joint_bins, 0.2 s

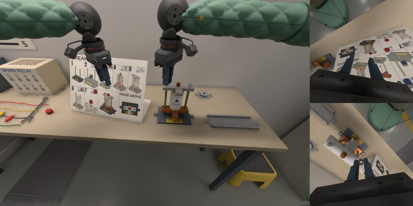R joints 113 43 -89 127 -67 93 -142, 544 -94 227, 0 0 -100, -73 68 0, 16. L joints 122 49 -103 124 113 -88 23, 597 164 213, 0 0 -100, 76 65 0, 42. Torso joints 485. Camera 145 -7 454, 76 -7 -64, -9 -100 0

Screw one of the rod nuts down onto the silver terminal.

126 128 129 120 125 131 111 1 128 128 128 128 128 128 128 98 128
